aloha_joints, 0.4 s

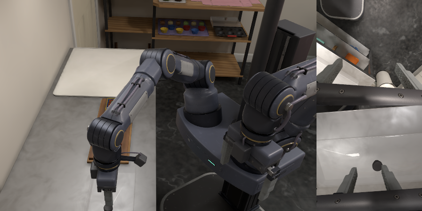R joints -30 68 -1 39 -17 83 65, 592 78 99, 0 0 -100, 52 85 0, 50. L joints -16 0 -17 88 -20 92 -2, 372 328 291, 0 0 -100, 0 100 0, 110. Torso joints 438. Base. Camera 812 609 833, -46 -66 -60, -84 54 4
[-0.277, -0.006, -0.295, 1.541, -0.352, 1.599, -0.029, 1.00, -0.527, 1.193, -0.010, 0.684, -0.291, 1.445, 1.134, 0.46, 0.438, 0.000, 0.000, 0.000]

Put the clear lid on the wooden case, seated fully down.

[-0.277, -0.006, -0.295, 1.540, -0.352, 1.599, -0.029, 1.00, -0.529, 1.255, -0.011, 0.583, -0.289, 1.483, 1.132, 0.46, 0.438, 0.000, 0.000, 0.000]
